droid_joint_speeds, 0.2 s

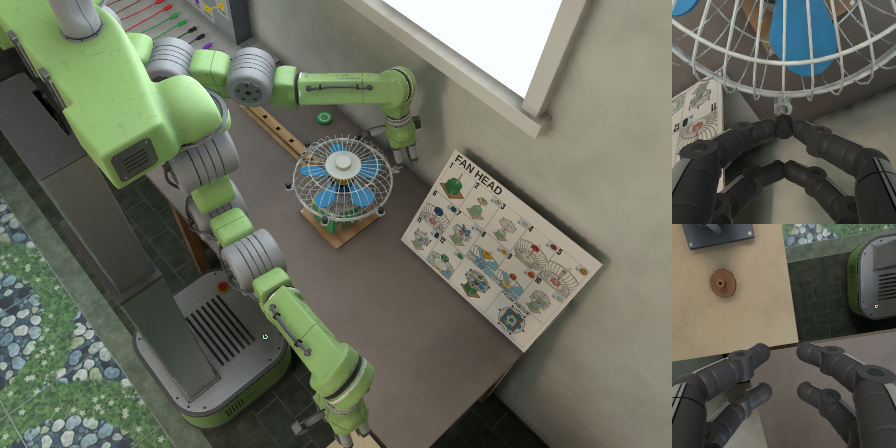R joints 98 2 88 26 113 156 -67, 16 -662 268, 0 0 -100, 13 99 0, 20, tips 19 -18 146, 18 18 147, -18 19 147, -18 -18 147. L joints -45 63 11 21 29 -102 -44, 570 -271 207, 16 -9 -98, 50 87 0, 9, tips 19 12 146, 18 -13 146, -18 -5 143, -18 6 143. Torso joints 785. Base. Camera -165 -854 1350, 35 40 -84, 75 -66 0

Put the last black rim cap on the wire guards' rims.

[0.00, 0.00, 0.00, 0.00, 0.00, 0.00, 0.00, 0.84, 0.000, 0.000, 0.000, 0.000, 0.000, 0.000, 0.000, 0.000, 0.000, 0.000, 0.000, 0.000, 0.00, 0.03, -0.04, -0.01, -0.01, 0.02, -0.01, 1.00, 0.000, 0.000, 0.000, 0.000, 0.000, 0.000, 0.000, 0.000, 0.000, 0.000, 0.000, 0.000, 0.000, 0.000, 0.000, 0.00]
